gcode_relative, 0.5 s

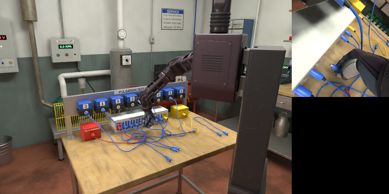R 504 -277 867, 29 26 -92, -46 -81 -37, 9, tips 14 27 105, 18 48 106, 4 49 105, -10 44 102, -23 44 92. Base. Camera -117 777 1414, 49 -83 -28, -86 -51 0

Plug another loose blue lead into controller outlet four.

G91 G1 X21.9 Y-12.4 Z-0.7 A0.4 B0.5 C0.7 S0.0
